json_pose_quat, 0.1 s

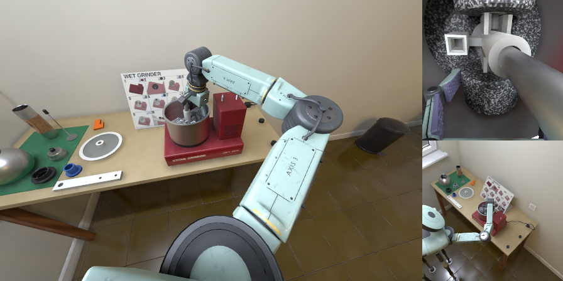R 742 152 946, 10 14 -99, 56 81 17, 85. Base. Head 8 47. Camera 235 11 1345, 68 9 -73, 14 -99 0
{"arm": {"position": [0.742, 0.152, 0.946], "rotation": [0.028, 0.295, 0.952, 0.082], "gripper": 0.085}, "base": [0.000, 0.000, 0.000], "head": [0.139, 0.821]}

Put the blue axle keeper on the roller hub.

{"arm": {"position": [0.742, 0.152, 0.950], "rotation": [0.029, 0.295, 0.952, 0.083]}, "head": [0.140, 0.820]}
